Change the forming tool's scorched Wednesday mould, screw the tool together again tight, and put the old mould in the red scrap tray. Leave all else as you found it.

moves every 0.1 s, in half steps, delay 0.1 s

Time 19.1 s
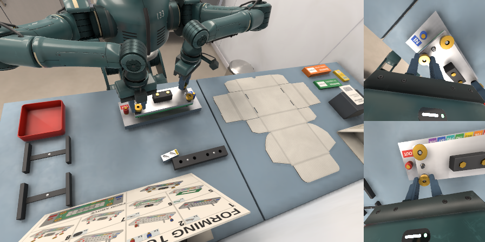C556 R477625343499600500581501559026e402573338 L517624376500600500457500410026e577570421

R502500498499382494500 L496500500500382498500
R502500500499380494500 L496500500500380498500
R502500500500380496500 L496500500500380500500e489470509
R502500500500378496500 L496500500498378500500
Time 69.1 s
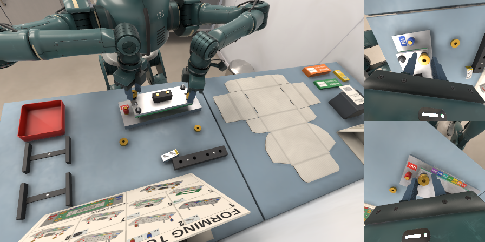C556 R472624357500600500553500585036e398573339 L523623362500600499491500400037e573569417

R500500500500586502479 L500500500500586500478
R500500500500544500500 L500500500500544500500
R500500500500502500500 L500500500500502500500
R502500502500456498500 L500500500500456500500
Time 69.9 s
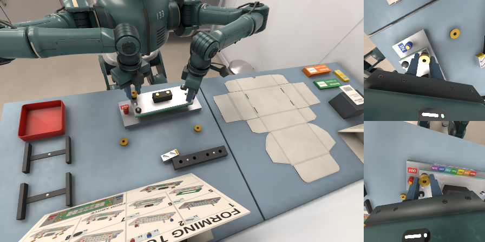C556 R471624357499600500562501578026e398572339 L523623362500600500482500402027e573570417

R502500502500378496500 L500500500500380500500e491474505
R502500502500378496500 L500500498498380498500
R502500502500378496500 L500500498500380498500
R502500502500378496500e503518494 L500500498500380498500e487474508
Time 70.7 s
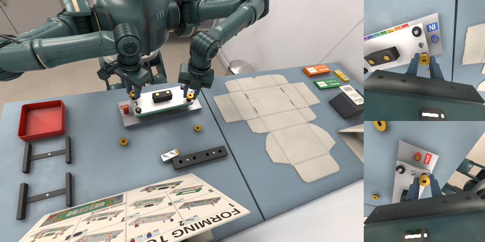C556 R472624357499600500411499545026e400581336 L523623362499600501600501502027e569560420

R504498502499378494500e502518496 L502500498500382498500
R504498502499378494500 L502498500500382498500
R504496502499380494500 L502498500500382496500e471462509
R504496500500380496500e506514497 L502496500500382496500
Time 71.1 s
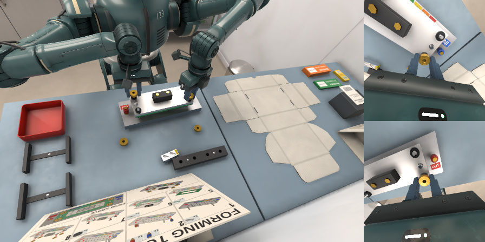C556 R472624357499600500409499459026e401585335 L523623362499600500562501579027e566553422

R504496502500380498500e500494500 L502496500500382498500
R504496502500392498500 L502498500500394500500
R504496502500412496500e498500500 L502498500500414500500
R504498500500448496500 L500498500500450500500
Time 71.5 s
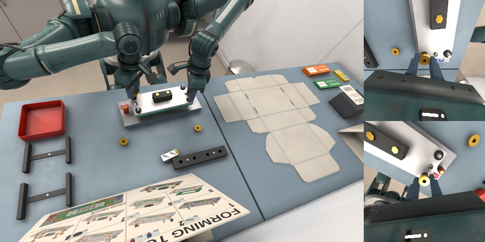C556 R472623357499600500470500405026e402586335 L523622361500600500483500598027e559546423

R504498500500480498500
L500500500500498500500
hold
R504498502
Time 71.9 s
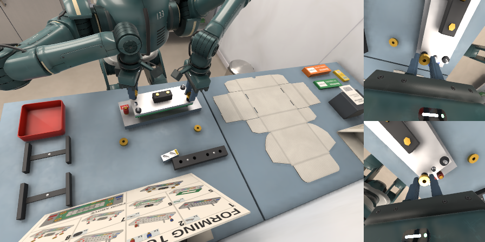C556 R472623357499600500492500400026e402586335 L523622361500600500461500592027e557544424

R504494502 L500496502
R504490502500504498500 L502492502500502500500
R502484502500522498500 L502484500500516500500
R500480500500542500500 L504480498500534500500
R491480493500564500500 L509482493500550500500
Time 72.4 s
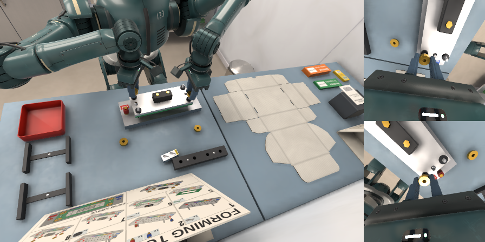C556 R472621357500600500481500402026e402585335 L523620361500600500469500595027e557544424

R481482488502580500500 L517484488500560500500
R470490481502588502500e459484513 L528490479500566500500
R461496476502588502500 L535496472500566500500
R454500471500586502500 L545500469500566502500
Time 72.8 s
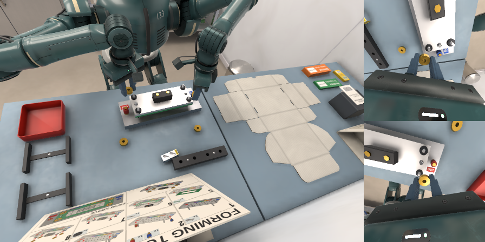C556 R467618354500600500429500429026e397582337 L528617358500600500514500599027e562548423

R448502468500586502500 L548502464500566500500
R448508468500588502500 L548510464500566500500
R450516470500588502500e444510523 L546518466500566500500
R459528475500586502500e452510522 L539528473500566500500
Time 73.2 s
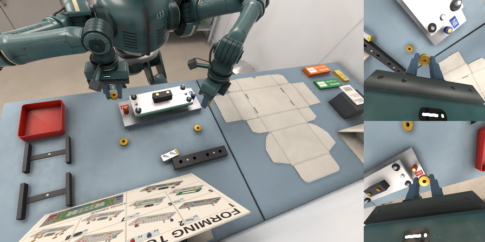C556 R456619347500600500401500487026e385583341 L538618351499600501559500581027e566556420

R469540479500586500500e462514518 L530538478500566500500
R480550486500586500500e469516514 L518550486500566500500
R487558491502588502500 L509558491500566500500
R494556497502588502500 L504558498500566500500e509528491
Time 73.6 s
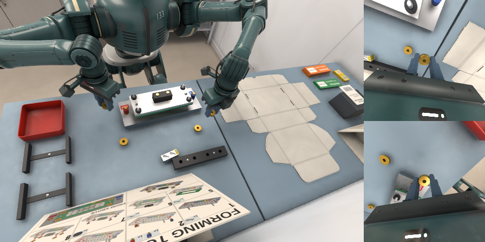C556 R450628343500600500413500550026e376586345 L544628347500600501590500543027e569564416

R498552500500588500500 L502552500498566500500
R500544500500588500500 L500542502498566500500
R500534500500584502500 L500532500500564500500
R500524500500574502500 L500524500500556500500
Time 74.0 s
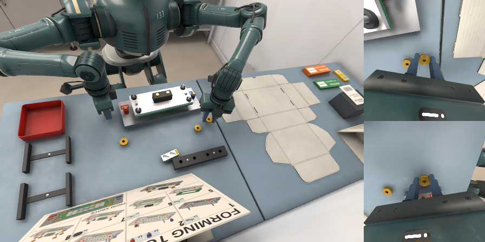C556 R450639343500600500461500592026e374589346 L544638347500600500600500495027e572570415

R502516502500558500500 L500516500500544500500
R500510500500532498500 L498510500500524500500
R500508500 L498510500
R500506500500502500500
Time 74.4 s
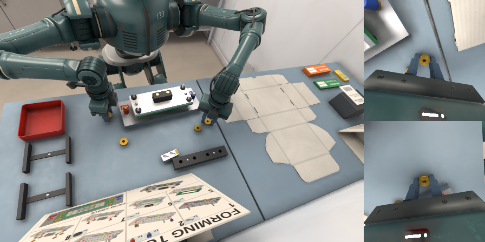C556 R450642343500600499495501600026e374591345 L544641346500600500595500469027e573573414

hold
hold
R500504500502500500518 L500504500500500500518
hold
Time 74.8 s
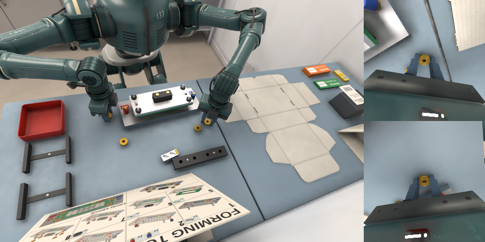C556 R450642343500600499496501600026e374591345 L544641346500600500595500469027e573574414

hold
hold
hold
hold
R500492500500494500500 L500494500500504500500
